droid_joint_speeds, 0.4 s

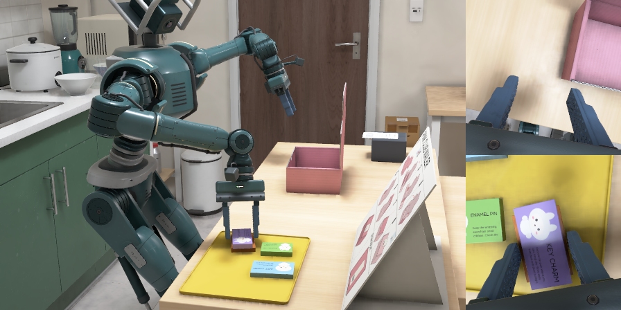R joints 102 81 -117 106 -113 79 -74, 404 -498 32, 9 -34 -94, -97 -24 -1, 53. L joints 109 51 -96 127 -97 85 -103, 426 176 180, 38 1 -93, 2 -100 0, 55. Torso joints 348. Base. Camera 700 -1853 609, -22 94 -27, 98 22 -2

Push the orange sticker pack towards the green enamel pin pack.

[-0.01, 0.00, 0.00, 0.00, 0.00, -0.01, 0.00, 0.40, 0.00, 0.00, 0.00, 0.00, 0.00, 0.00, 0.00, 0.50, 0.000, 0.000, 0.000, 0.000]
